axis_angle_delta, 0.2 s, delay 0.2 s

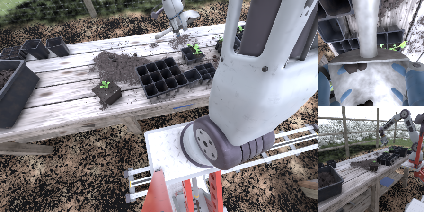R 728 -51 1162, -1 -48 -88, 100 -1 -1, 8, tips 19 -16 144, 18 8 141, -18 11 141, -18 -10 140. Base. Camera 207 176 1470, 42 -10 -90, -22 -97 0

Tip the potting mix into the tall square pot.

position: 2.2 12.4 0.6; rotation: -0.08 -0.03 1.00 20.1; gripper: 0.0; thumb: 0.0 1.6 -0.6; index: 0.0 -2.0 -0.9; middle: 0.0 -2.2 -0.9; ring: 0.0 2.0 -0.7
